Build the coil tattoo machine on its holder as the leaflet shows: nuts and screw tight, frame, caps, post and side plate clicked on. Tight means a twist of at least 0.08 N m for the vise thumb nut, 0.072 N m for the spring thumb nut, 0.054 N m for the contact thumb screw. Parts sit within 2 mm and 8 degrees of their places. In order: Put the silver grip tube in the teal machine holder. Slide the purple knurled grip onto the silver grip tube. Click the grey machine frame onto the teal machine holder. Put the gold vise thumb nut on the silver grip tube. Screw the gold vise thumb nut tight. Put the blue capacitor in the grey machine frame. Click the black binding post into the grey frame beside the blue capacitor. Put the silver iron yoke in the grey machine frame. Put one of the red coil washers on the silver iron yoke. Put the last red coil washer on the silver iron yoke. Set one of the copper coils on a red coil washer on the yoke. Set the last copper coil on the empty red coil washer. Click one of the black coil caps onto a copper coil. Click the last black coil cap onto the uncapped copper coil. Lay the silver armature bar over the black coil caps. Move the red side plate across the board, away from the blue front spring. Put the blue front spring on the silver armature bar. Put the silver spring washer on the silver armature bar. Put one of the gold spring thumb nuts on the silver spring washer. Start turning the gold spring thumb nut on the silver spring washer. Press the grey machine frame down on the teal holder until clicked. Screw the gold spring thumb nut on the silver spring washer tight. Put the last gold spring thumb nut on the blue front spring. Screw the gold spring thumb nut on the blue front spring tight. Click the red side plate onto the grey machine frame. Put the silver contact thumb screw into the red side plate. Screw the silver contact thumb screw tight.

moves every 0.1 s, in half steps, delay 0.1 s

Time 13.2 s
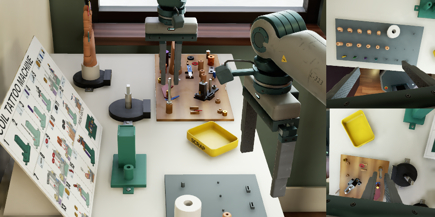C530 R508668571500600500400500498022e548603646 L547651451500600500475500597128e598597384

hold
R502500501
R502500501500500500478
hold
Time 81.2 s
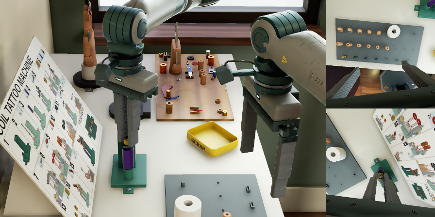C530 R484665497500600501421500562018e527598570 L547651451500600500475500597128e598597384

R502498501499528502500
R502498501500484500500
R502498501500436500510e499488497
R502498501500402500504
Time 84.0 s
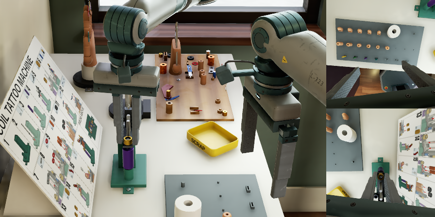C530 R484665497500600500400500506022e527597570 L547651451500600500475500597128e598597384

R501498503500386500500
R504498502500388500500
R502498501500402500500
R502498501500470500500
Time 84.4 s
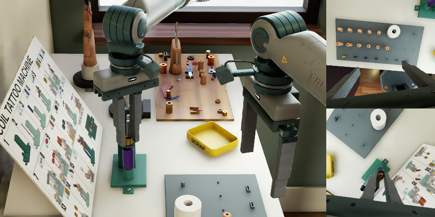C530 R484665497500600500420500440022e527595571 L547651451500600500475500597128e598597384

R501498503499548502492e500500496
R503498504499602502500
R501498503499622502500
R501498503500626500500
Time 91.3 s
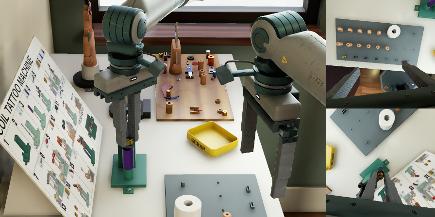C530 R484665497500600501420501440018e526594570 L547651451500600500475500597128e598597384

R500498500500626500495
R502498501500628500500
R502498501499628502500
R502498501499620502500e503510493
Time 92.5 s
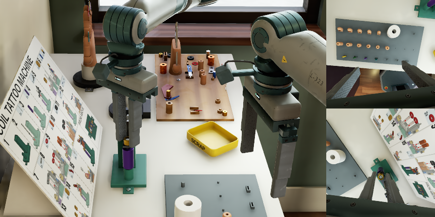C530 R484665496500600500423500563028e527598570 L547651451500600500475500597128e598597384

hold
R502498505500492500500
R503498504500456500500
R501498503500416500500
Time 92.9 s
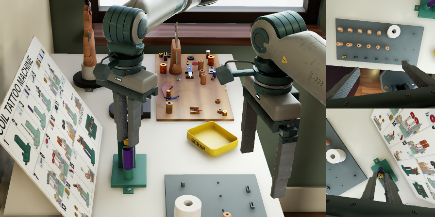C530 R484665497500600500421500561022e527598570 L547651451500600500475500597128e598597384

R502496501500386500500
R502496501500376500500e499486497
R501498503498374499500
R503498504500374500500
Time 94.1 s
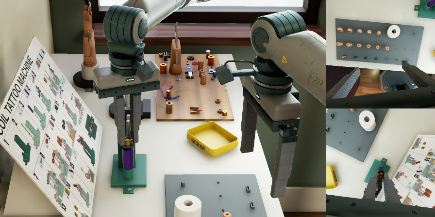C530 R484665497500600500403500475018e527595571 L547651451500600500475500597128e598597384

R502498501500614500494
R501498503500614500500
R503498504500612500500e504508495
R503498504500468500500
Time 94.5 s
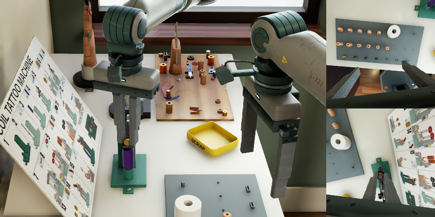C530 R484665497500600500410500543018e527597570 L547651451500600500475500597128e598597384

hold
R502498501
hold
hold
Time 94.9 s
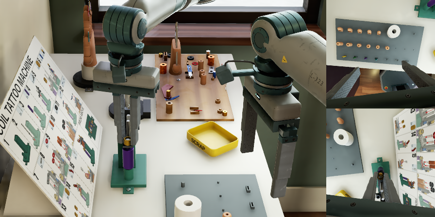C530 R484665497500600501403500523018e527596570 L547651451500600500475500597128e598597384

R502498501500498500510
R502498501500500500504
hold
R503498504
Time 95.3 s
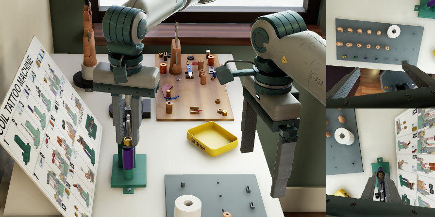C530 R484665496500600501402500522022e527596570 L547651451500600500475500597128e598597384

R503498504499484502500
R503498504500450500500
R503498504498420499500
R501498503498404499500
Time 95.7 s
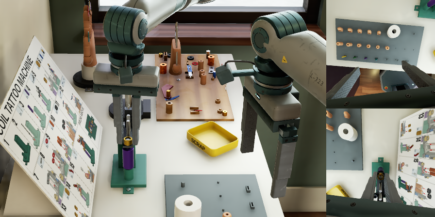C530 R484665497500600501400500504022e527596570 L547651451500600500475500597128e598597384

R501498503500400500500
R502498501500400500500
R502496501500414500500
R502496501500448500500
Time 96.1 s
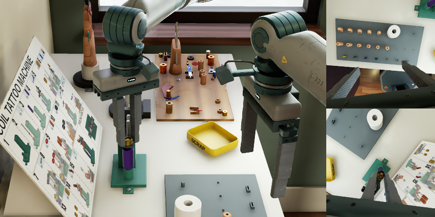C530 R484665497500600501416500446022e527595570 L547651451500600500475500597128e598597384

R501498503500478500500
R503498504
hold
R503498504500500500492
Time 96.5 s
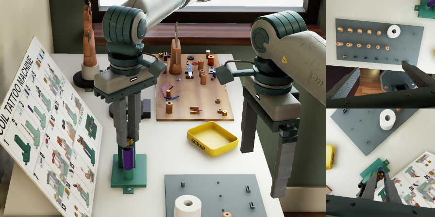C530 R484665497500600501425501434022e527595570 L547651451500600500475500597128e598597384

hold
R502498501
R502498501500500500492
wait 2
R502498501499502502500
R502498501499516502500
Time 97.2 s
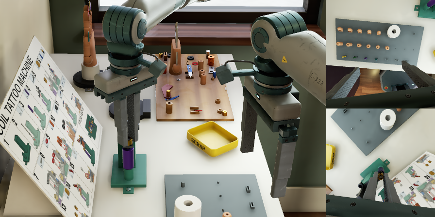C530 R484665497500600501425501434018e527595570 L547651451500600500475500597128e598597384

R502498501499534502500e500498496
R502498501500496500500
hold
hold
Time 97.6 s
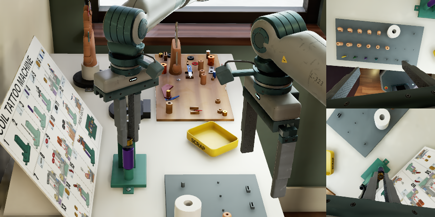C530 R484665497500600501420500440018e527595570 L547651451500600500475500597128e598597384

R501498503
hold
R501498503500502500500
R501498503500518500500
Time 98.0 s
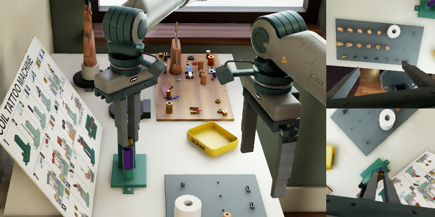C530 R484665497500600501425501434018e527594570 L547651451500600500475500597128e598597384

R501498503499534502500
R501498503499546502500
R502498501499550502500
R502498501500542500500
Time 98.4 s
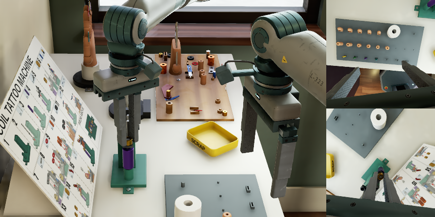C530 R484665497500600501413500450018e527595570 L547651451500600500475500597128e598597384

R502498501500532500500
R502498501500518500500
hold
hold
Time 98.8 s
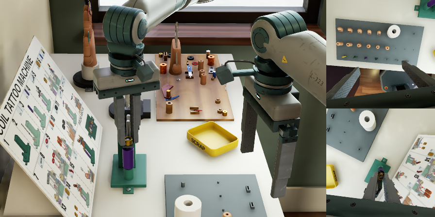C530 R484665497500600501406500466018e527596570 L547651451500600500475500597128e598597384

hold
R501498503500502500510
R501498503500502500509
hold
hold
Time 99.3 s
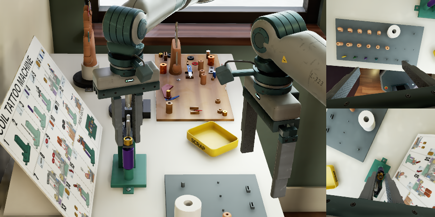C530 R484665497500600501406501467027e527596570 L547651451500600500475500597128e598597384

R503486504
R503466504
R504444502
R504430502
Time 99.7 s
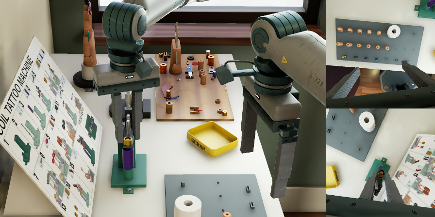C530 R484662497500600501405501468027e527595570 L547651451500600500475500597128e598597384

R506428507
R510432520
R520446538500502500500
R527468559500508500500
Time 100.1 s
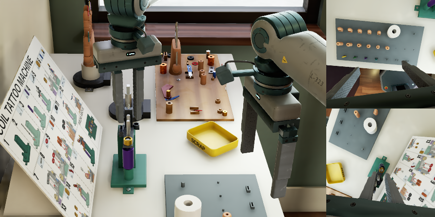C530 R485650498500600501405500468027e525589572 L547651451500600500475500597128e598597384

R538492580500514500500
R546510599498518499500
R552520611498518499500
R554524616501518498500e517526623
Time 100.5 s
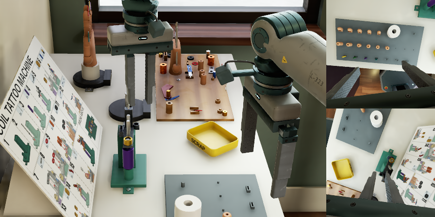C530 R491648512499600500403499476027e525590587 L547651451500600500475500597128e598597384

R556526617501518498500e522520618
R557526615501518498500
R557526615501518498500
R557526615501518498500
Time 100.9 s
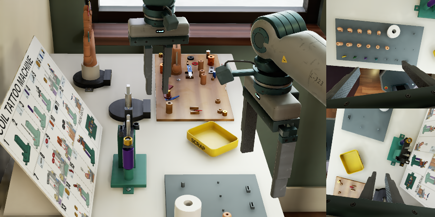C530 R500653533499600500401499486027e529594610 L547651451500600500475500597128e598597384

R557526615499518497500
R557526615499518497500
R557526615501518498497
R557524615501518498500
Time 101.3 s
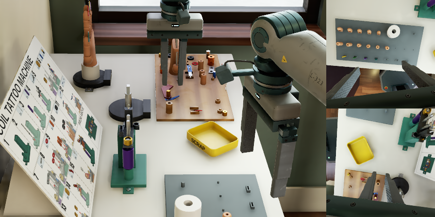C530 R510658553499600500400499497027e537597631 L547651451500600500475500597128e598597384

R555524614501518498500
R555524614501518498500
R556524612501518498500
R557524613501518498500e584482595
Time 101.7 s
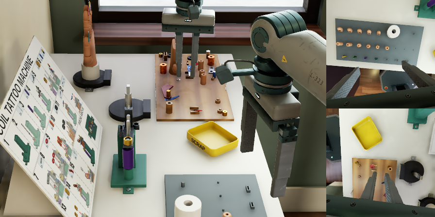C530 R519662574499600500400499509024e549598650 L547650451500600500475500597128e598597384

R556524612500518500500e591476593
R556524612500518500500e593466588
R556524612500518500500e597466581
R556524612500518500500
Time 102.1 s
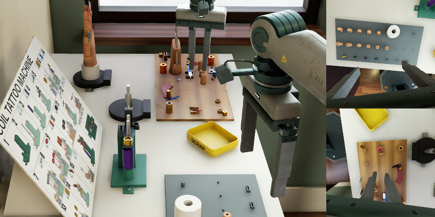C530 R529667594499600500402499520024e566593668 L547650451500600500475500597128e598597384

R557524613501518498500
R556524612501518498500
R552528606500516500500
R545536592500514500500
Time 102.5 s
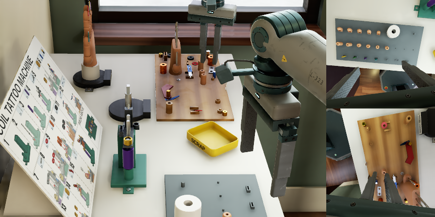C530 R538672614500600500405500531024e584586681 L547650451500600500475500597128e598597384

R533544566500510500500
R520548538
R510538516
R505522504
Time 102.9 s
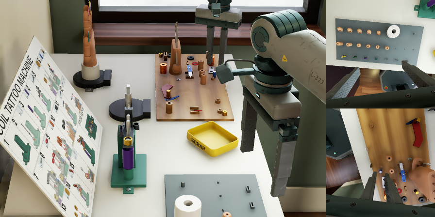C530 R544680625500600500407500536024e595580686 L547650451500600500475500597128e598597384

hold
hold
R503496499
hold
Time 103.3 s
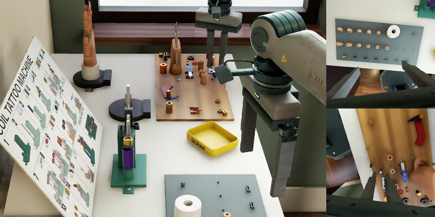C530 R544682626500600500407500536024e595581685 L547650451500600500475500597128e598597385

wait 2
R502498496
hold
R502496496
hold
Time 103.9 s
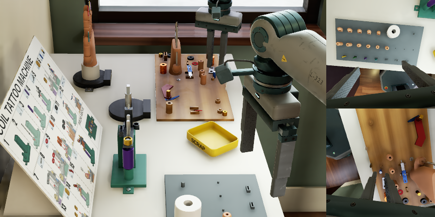C530 R544682625500600500407500536024e595581685 L547650451500600500475500597128e598597385

hold
hold
R504508497500502500500
R504518497
R504522497
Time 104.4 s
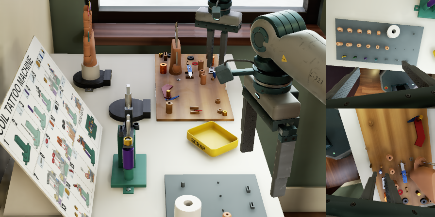C530 R544682625500600500407500536024e595581685 L547650451500600500475500597128e598597385

R503520499
R503516499
R503514499
R503510499
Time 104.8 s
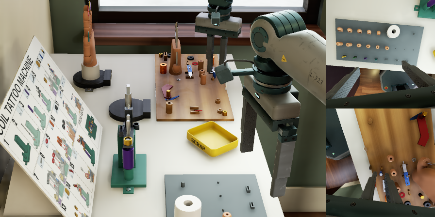C530 R544686625500600500407500537024e594583685 L547650451500600500475500597128e598597385

hold
hold
hold
R501496498500500500476
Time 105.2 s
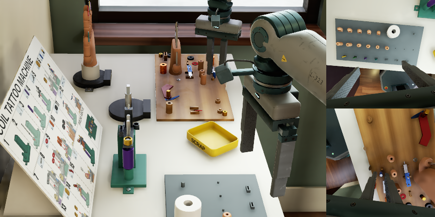C530 R544688625500600500407500537024e593583685 L547650451500600500475500597128e598597385

hold
hold
R503498499
hold
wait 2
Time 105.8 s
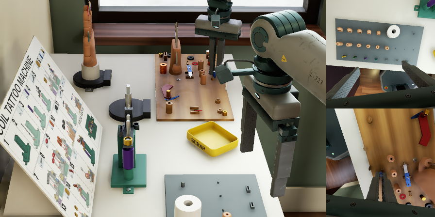C530 R544688625500600500407500537008e593583685 L547650451500600500475500597128e598597385

R502480496
R499462493
R494450484
R491452478
R488462470500504500500
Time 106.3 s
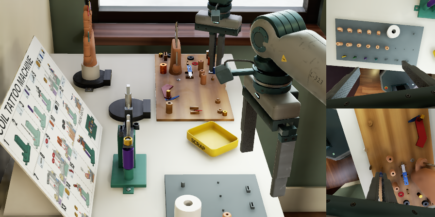C530 R544683624500600500407500537008e594582685 L547650451500600500475500597128e598597385

R485472462500508500500
R479480450500516500500
R470482437502526501500
R460482415502532501500e419544455
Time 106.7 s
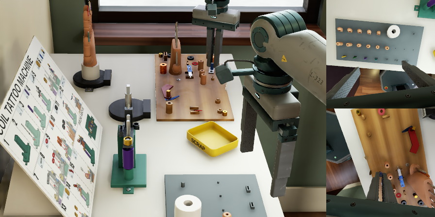C530 R541677618500600500409500541008e589584683 L547650451500600500475500597128e598597385

R452480396500534500500e404548442
R446478384500536500500e393546427
R443478381500536500500e392546419
R443478381500536500500e398546412
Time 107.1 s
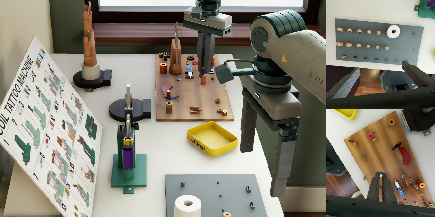C530 R532674601500600500419500559008e574592674 L547650451500600500475500597128e598597385

R443478381499534502500e403542406
R445478381499536502500e406534399
R445476381501536503500
R445476381499536502500
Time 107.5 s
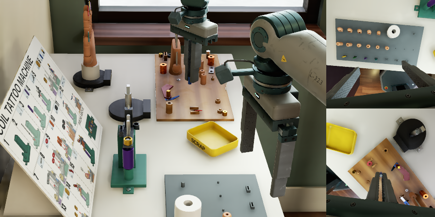C530 R522671580500600500434500575008e556599658 L547651451500600500475500597128e598597385

R443478381499534502500
R443478381499536502500
R444478383499536502500
R444478383499536502500
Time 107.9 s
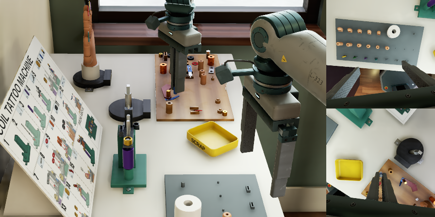C530 R511667559500600500453500588008e542603638 L547651451500600500475500597128e598597384

R444478383499534502500
R443476381499534502500
R444478383499536502500
R445478386499534502500e464482370
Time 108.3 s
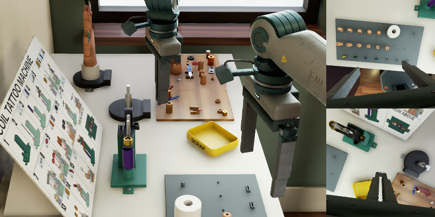C530 R501664538501600500473500596008e533604616 L547651451500600500475500597128e598597384

R449480392501532503500e473482375
R459482412501526503500e481480398
R471486435499520502500e490490422
R483490466
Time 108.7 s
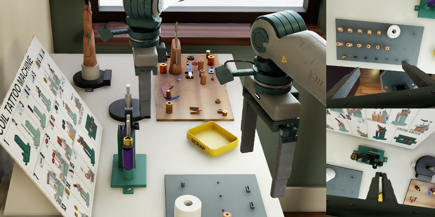C530 R492660518501600501493499600008e527601595 L547651451500600500475500597128e598597384

hold
R500498500499502502500
hold
hold
